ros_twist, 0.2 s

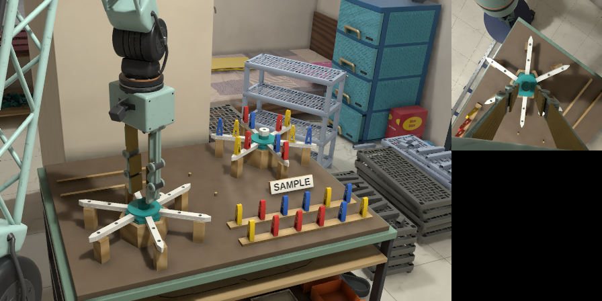R 463 -341 911, 1 0 -100, 90 44 0, 45. Base. Camera -568 -77 1538, 82 -36 -45, -39 -92 5

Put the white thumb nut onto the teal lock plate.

twist: {linear: {x: 0.113, y: -0.064, z: 0.047}, angular: {x: 0.00, y: 0.03, z: -0.76}}
gripper: {position: 0.045}
cmd_vel: {linear: {x: 0.000, y: 0.000}, angular: {z: 0.00}}
